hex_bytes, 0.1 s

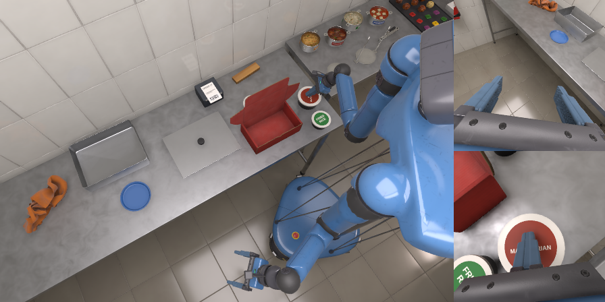R 401 1423 921, -51 86 1, 0 -1 100, 0. L 4 1215 52, -74 64 20, 26 0 97, 94. Base. Camera 1496, -2 92 39, 100 2 0

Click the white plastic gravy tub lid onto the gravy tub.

800800800800800800FF5800800800800800800000800800800
